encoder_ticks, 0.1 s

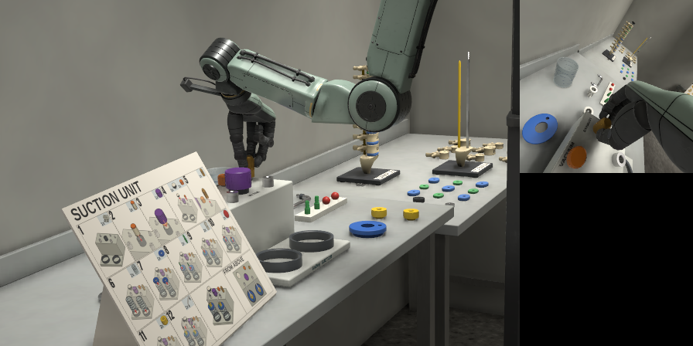R joints 6 9 101 -38 -108 83, 510 -164 185, 2 2 -100, -20 -98 -2, 18, tips 19 36 149, 31 74 149, 8 73 148, -13 51 68. Torso joints 819. Base. Camera -186 1564 568, 35 -91 -22, -93 -35 -4
2116,2146,3199,1618,815,2996,18,19,36,149,31,74,149,8,73,148,-13,51,68,819,0,0,2048

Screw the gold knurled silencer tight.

2122,2131,3221,1624,846,2943,19,19,36,149,31,75,149,8,74,149,-13,51,67,818,0,0,2048
